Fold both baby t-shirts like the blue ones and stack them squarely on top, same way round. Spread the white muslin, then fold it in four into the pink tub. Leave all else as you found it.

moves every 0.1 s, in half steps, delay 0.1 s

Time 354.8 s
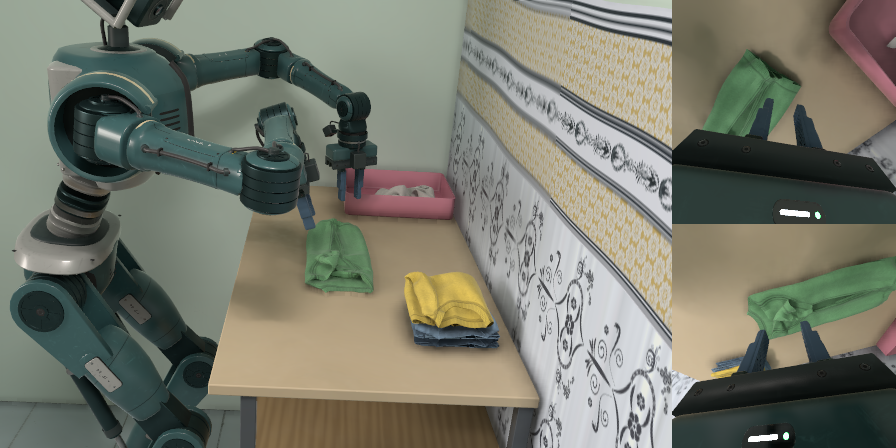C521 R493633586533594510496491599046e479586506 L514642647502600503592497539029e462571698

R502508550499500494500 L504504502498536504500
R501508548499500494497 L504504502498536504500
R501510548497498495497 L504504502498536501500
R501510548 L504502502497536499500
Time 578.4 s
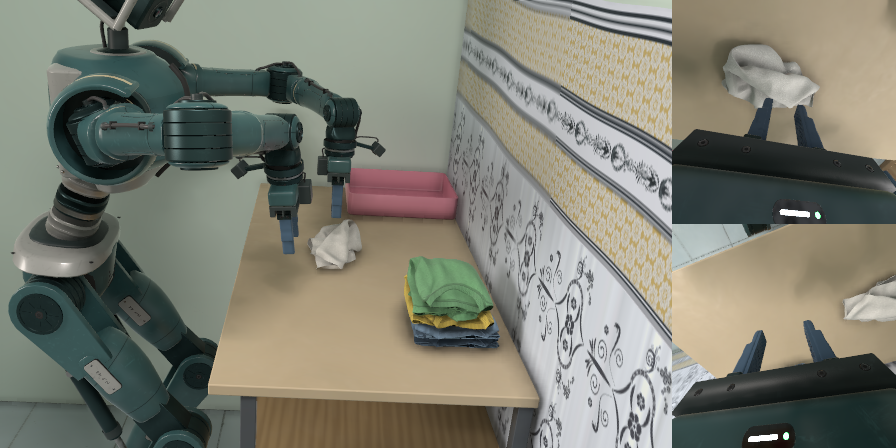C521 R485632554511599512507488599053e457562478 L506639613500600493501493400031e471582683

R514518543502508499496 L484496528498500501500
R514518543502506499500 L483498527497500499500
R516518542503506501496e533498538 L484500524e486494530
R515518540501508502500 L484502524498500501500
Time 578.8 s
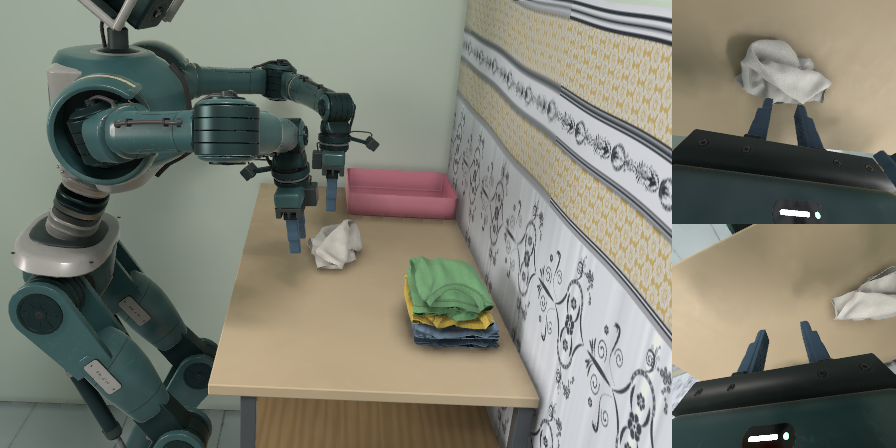C521 R488637564512599512512487598042e467562488 L502638620500600491501491400031e466582691

R514520538499508503497 L484500524498500501500
R513522541497508502500 L483500522
R516522542497510502496 L484502519497500499500
R515522540498510504500 L484502519
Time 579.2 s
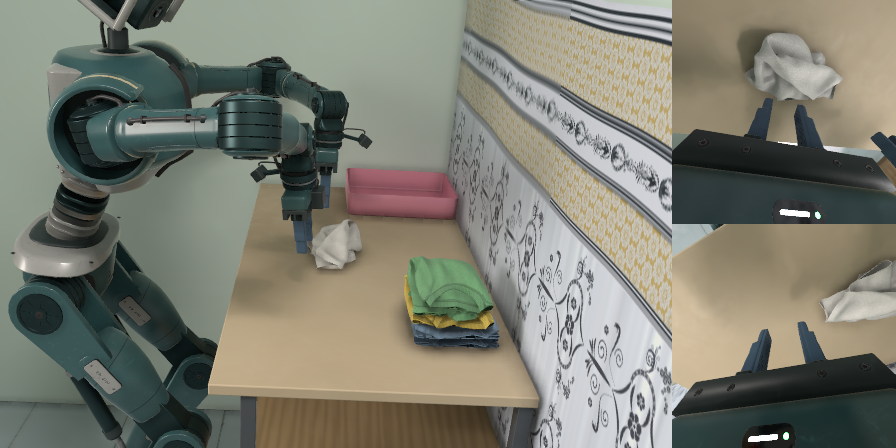C521 R491640571511599510517488598038e472563495 L499638624500599490501490401031e463582695

R515522540499510503497 L484502519498500501500
R515524540498510501500 L483504518498500501500
R518524541498510501496 L482506516
R518526541498508504500 L482506513498500501500
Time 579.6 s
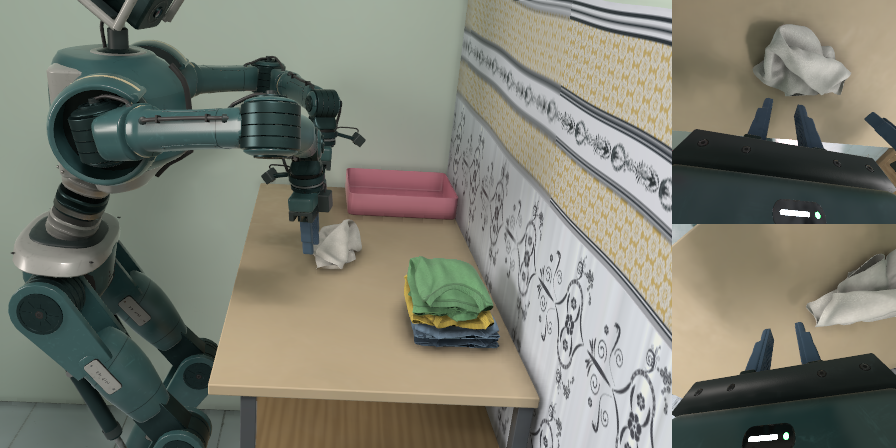C521 R494645579510599508525490596031e478565506 L496638627500599488501488401031e460582700

R517526539498508504497 L483506510
R517528539499510503500 L482506509497500499500
R516526535498510501500 L484508508
R509516523 L489506505
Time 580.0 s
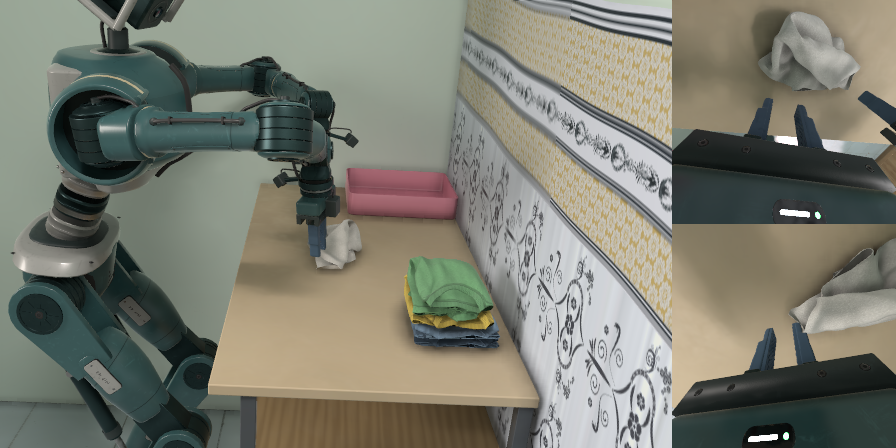C521 R498651588508600505532492595024e482569516 L492640630500599487501487401031e456583703

hold
hold
R500500500
hold
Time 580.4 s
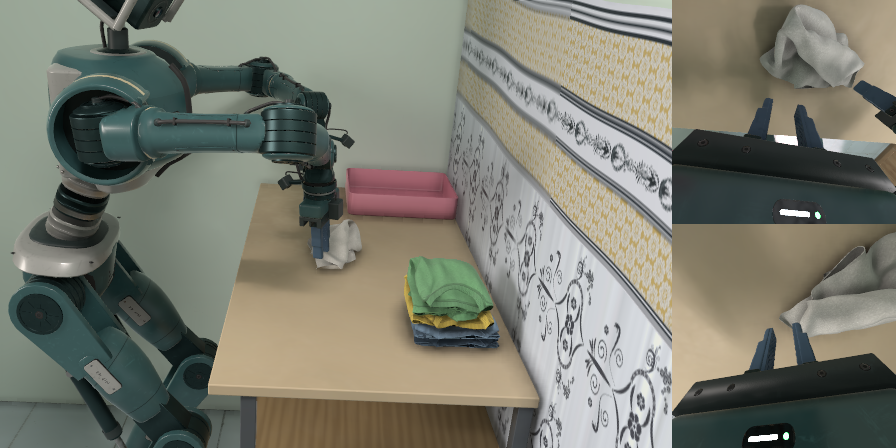C521 R499653590508600505534493594024e483571519 L490640631500599486501486401031e455584704

R501506502500496500500
R501512502499490503500e501502506
R501518502499488503500
R499518503500488500500
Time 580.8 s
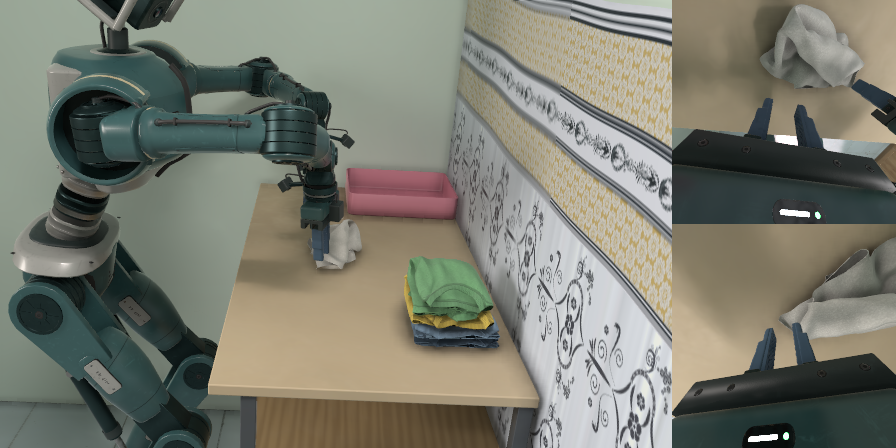C521 R499655591506600505530494595024e483571520 L490640631500599486501486401031e455584704

R498522501500488500500
R499522503498488501500
R502522503498490501500
R500520504498488501500
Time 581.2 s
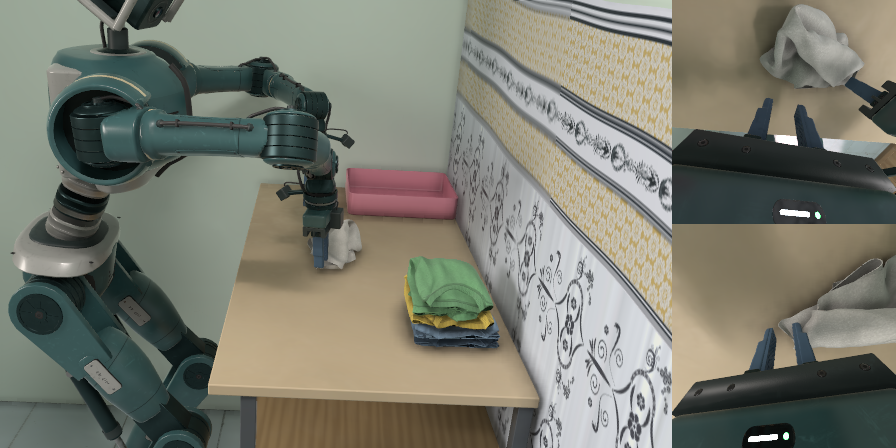C521 R499659591505600504522494597024e484574521 L490640630500599486501486401031e455584704

R499518503501488502500
R499514503501490502500
R500508500500494500500
hold
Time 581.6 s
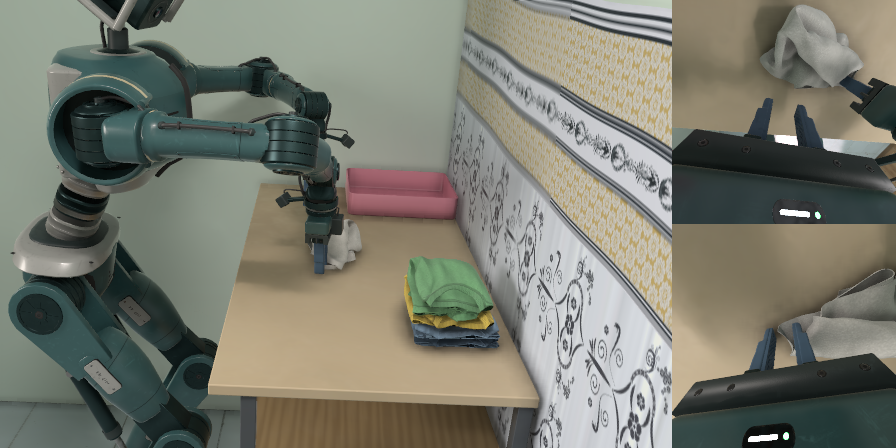C521 R499663592504600505514495599024e484576523 L490640630500599486501486401031e455584704

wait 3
R500502500
R500504500
hold
hold
R501504502500500500496
R501504502500500500490
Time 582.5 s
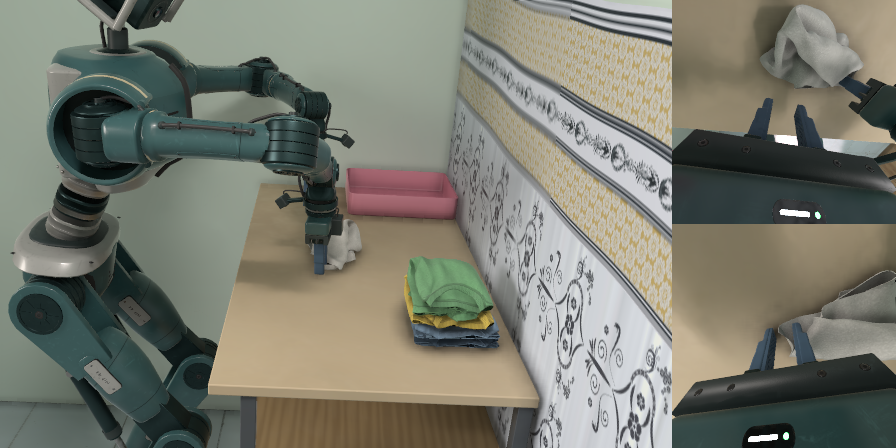C521 R499663592504600505514495599023e484576523 L490640631500599486501486401031e455584704

R501502506
R501502506500500500495 L501500502
R501502506
R499502503500500500497
